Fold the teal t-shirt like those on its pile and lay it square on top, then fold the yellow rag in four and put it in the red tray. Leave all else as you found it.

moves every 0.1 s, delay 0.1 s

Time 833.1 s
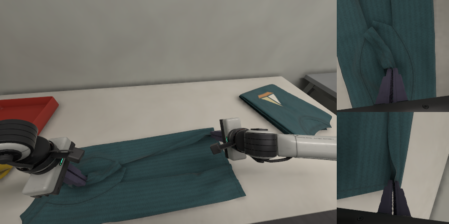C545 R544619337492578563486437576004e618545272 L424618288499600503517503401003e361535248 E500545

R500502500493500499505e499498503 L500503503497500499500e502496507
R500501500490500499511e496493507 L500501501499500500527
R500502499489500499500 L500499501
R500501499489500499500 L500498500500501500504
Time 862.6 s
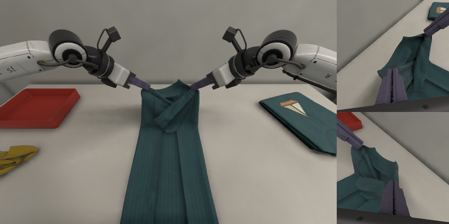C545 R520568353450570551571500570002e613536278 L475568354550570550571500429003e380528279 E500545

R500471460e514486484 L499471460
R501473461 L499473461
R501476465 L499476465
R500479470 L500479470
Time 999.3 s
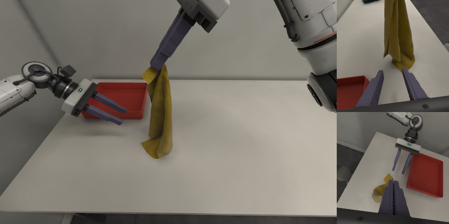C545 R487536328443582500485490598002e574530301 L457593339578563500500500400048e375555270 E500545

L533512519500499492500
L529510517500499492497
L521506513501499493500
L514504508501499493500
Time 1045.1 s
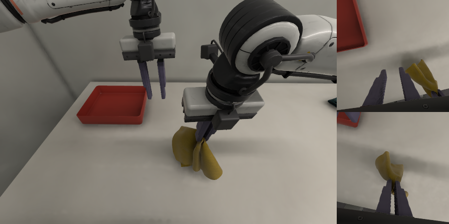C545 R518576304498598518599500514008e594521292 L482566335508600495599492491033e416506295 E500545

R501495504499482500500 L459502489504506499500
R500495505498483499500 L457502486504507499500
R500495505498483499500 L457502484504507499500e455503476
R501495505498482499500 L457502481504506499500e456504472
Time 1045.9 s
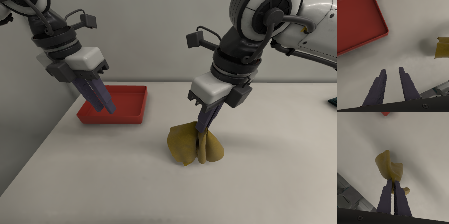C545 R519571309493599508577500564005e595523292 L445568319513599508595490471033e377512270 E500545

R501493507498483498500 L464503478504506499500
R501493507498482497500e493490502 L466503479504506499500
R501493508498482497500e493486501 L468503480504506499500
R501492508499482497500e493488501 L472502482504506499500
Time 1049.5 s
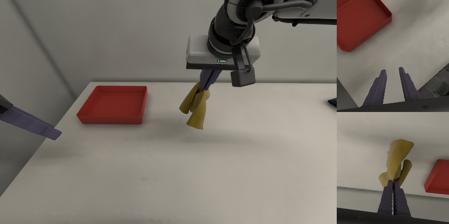C545 R522557338499585552400500499004e596503285 L419570303520596520585493448033e359529236 E500545

R500500503505485500500
R500500501503492500500
hold
R500500500 L500500500
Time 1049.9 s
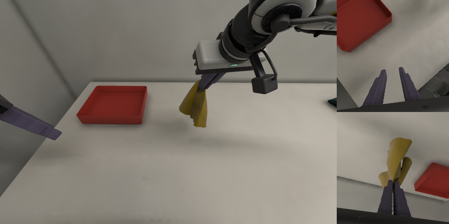C545 R522557339492583555401500485004e600506283 L419570303520596520585493448033e359529236 E500545

hold
hold
hold
hold
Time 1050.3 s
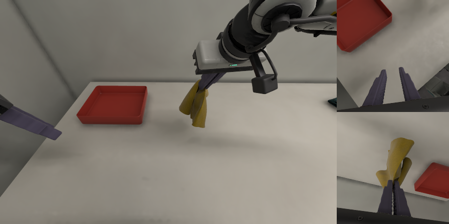C545 R522557339492583555401500485004e600506283 L419570303520596520585493448033e359529236 E500545

hold
hold
hold
hold
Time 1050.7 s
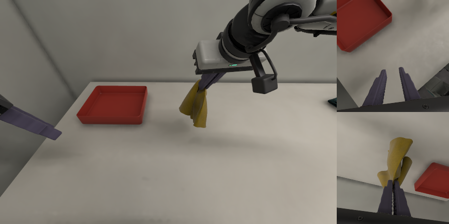C545 R522557339492583555401500485004e600506283 L419570303520596520585493448033e359529236 E500545

hold
hold
hold
hold
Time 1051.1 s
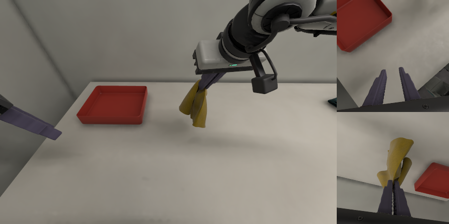C545 R522557339492583555401500485004e600506283 L419570303520596520585493448033e359529236 E500545

hold
hold
hold
hold
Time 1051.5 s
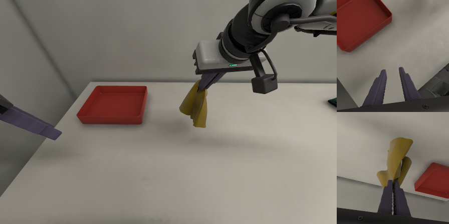C545 R522557339492583555401500485004e600506283 L419570303520596520585493448033e359529236 E500545

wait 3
R500498500 L504500502504502496500
R500495500 L508499505507504492500
R500491500 L513499507508504490500
R500487500 L518500510509504490503
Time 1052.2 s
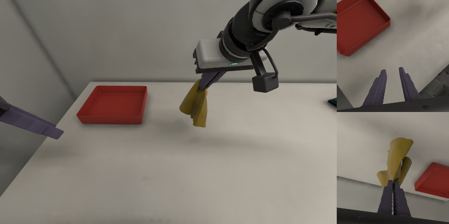C545 R522556339492583555401500485004e600505282 L422570305528592526583490445033e358532231 E500545

R500483500 L522501513509505491500
R500481500 L525501514508505491500
R500479500 L529502516508504490500
R499477500 L532502517509504490500
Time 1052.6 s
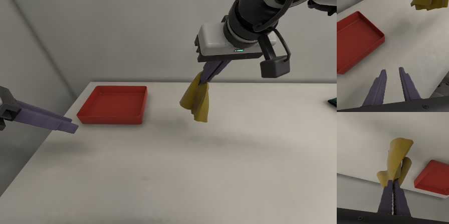C545 R522549339492583555401500485004e599502281 L432570310543583535577486438036e358533230 E500545

R499476500 L533501518509504490500
R500476500 L533501519509504490500
R501476501 L534502519509504490500
R500477501 L535502519509504490504
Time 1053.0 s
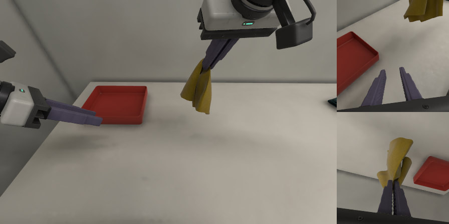C545 R522538339492583555401500485004e598499280 L446571319557571542571484431036e359532236 E500545

R500479500 L534502519509505490500
R500480500 L532502518509505490500e505497520
R500483500 L530502517509504490500e505497520
R500486500 L528502516509504490500
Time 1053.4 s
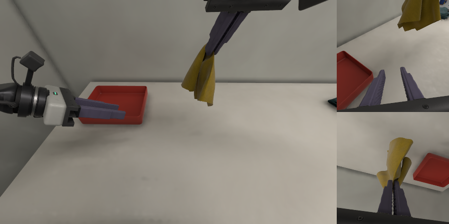C545 R522529339492583555401500485004e596495279 L461572327569556545563484424040e361531245 E500545

R500490500 L527504515508504491500
R500494500 L526504515508504491500
R500497500 L527505515509504490500
L528507515509504490500
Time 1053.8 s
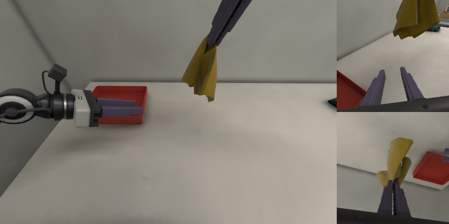C545 R522525339492583555401500485004e595494279 L473574333579540547556485418040e364535255 E500545

L528508516508504491500
L528509516508504491503e515547518
L527509515509504490500e519555513
L526509514509504490500e523560507
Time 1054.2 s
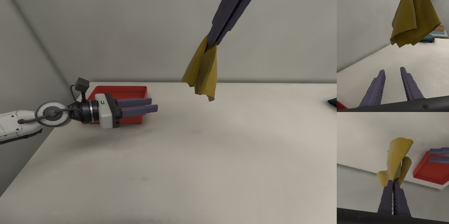C545 R522525339492583555401500485004e595494279 L486577340586523545548488413040e371553264 E500545

L524508513509504491500e528562502
L522508512509504491500e533560498
L519506511509503490500e535554495
L516505508509503490500
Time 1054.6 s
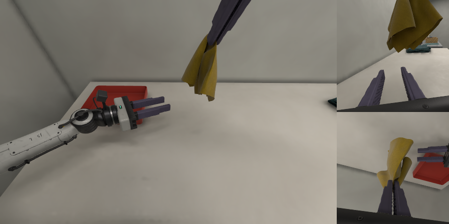C545 R522525339492583555401500485004e595494279 L497581347591502540540494409043e384579264 E500545

L511503505508504490500
L507500503508504491500
L504499501506502494500
hold
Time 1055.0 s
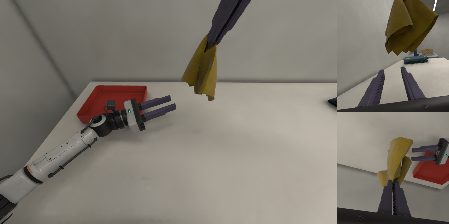C545 R522525339492583555401500485004e595494279 L500582348593487535535500406043e397591262 E500545

L500500500
hold
L500500500500501500497
L503497502500505500500
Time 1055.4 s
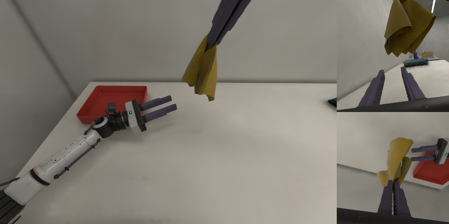C545 R522525339492583555401500485004e595494279 L500582348593486534535500406043e397592262 E500545

L505492506500510500500
L508487511500513501500
L510483515499513501500
L511481517499513500491
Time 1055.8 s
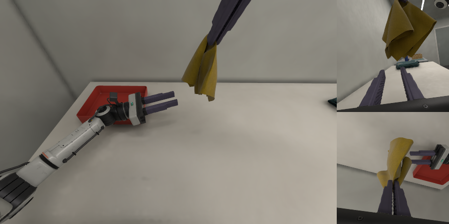C545 R522525339492583555401500485004e595494279 L503576353597486518518500402040e403586274 E500545

L511481517500513500486
L509485514500513501500
L506490509500512501500
L502494504500507500500
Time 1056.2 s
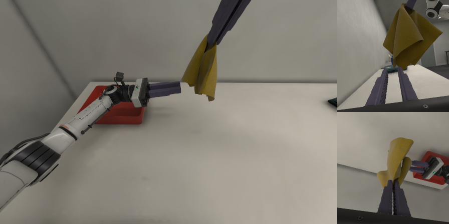C545 R522525339492583555401500485004e595494279 L507569358599486496496500400026e416575289 E500545

hold
hold
hold
hold
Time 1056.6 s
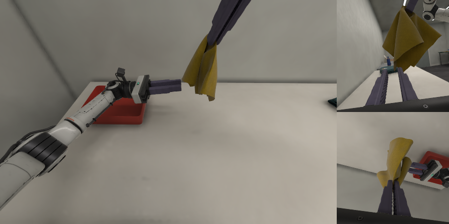C545 R522525339492583555401500485004e595494279 L507569359599486496496500400026e417574290 E500545

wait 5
L504500499
L508499497
L512499496
L514499497500500500497
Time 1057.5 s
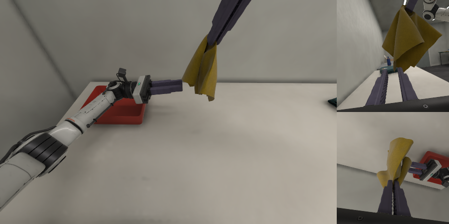C545 R522525339492583555401500485004e595494279 L510569358599486496496500400026e418575290 E500545

L516498498
L516497499
L513497499
L510497500500500500488
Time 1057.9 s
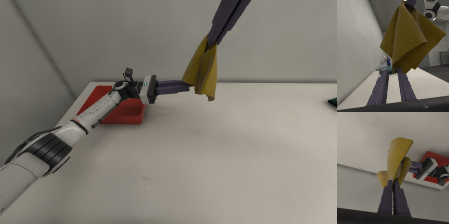C545 R522525339492583555401500485004e595494279 L516568357599486496496500400023e421575290 E500545

L506498500
L503498500
hold
hold
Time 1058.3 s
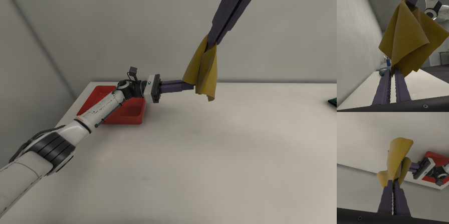C545 R522525339492583555401500485004e595494279 L519567357599486496496500400011e422574291 E500545

L500500500500500500495
L500500500500500500495
L500500499
hold
